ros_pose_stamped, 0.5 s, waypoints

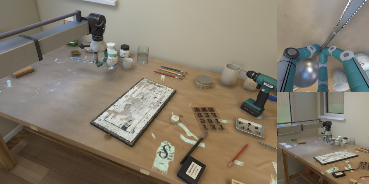R 685 -742 886, 0 0 -100, 79 -62 0, 1, tips 0 -15 146, 3 4 145, -5 4 143. Camera -300 -514 1439, 72 -36 -60, -40 -91 7
pose: {position: {x: 0.6846, y: -0.7421, z: 0.8864}, orientation: {x: 0.900, y: 0.436, z: -0.003, w: 0.001}}
gripper: {position: 0.0011}
thumb: {thumb_x: 0.0000, thumb_y: -0.0148, thumb_z: 0.1457}
index: {index_x: 0.0032, index_y: 0.0039, index_z: 0.1445}
middle: {middle_x: -0.0046, middle_y: 0.0035, middle_z: 0.1432}

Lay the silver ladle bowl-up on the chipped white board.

pose: {position: {x: 0.6647, y: -0.7506, z: 0.8861}, orientation: {x: 0.881, y: 0.473, z: -0.003, w: 0.001}}
gripper: {position: 0.0120}
thumb: {thumb_x: 0.0000, thumb_y: 0.0052, thumb_z: 0.1340}
index: {index_x: -0.0174, index_y: -0.0100, index_z: 0.1268}
middle: {middle_x: 0.0142, middle_y: -0.0084, middle_z: 0.1283}
